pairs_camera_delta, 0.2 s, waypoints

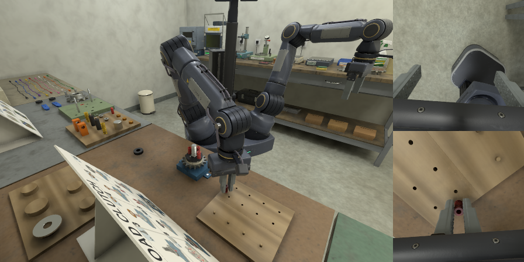R 92 171 561, 2 87 49, -97 13 -20, 13. L 624 -153 745, 2 87 49, -79 31 -52, 110. Base. Camera 464, -1 -87 -49

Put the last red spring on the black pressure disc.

R: position x=-10 y=-21 z=-1 rotation rx=-0.3 ry=-0.6 rz=+0.0 grip=-4 | L: position x=+0 y=+0 z=+0 | base forward=+0 left=+0 turn_left=+0.0
